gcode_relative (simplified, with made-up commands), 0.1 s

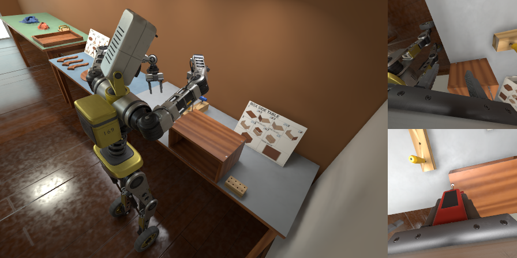R 546 1 1111, 2 0 -100, 8 -100 0, 42. L 416 233 1042, -14 -32 -94, 91 -42 0, 60. Base. Camera -301 -732 1780, 58 48 -66, 70 -71 9

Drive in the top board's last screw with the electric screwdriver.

T1 G91 G1 X0.0 Y0.0 Z0.0 A0.0 B0.0 C0.0 S31.7
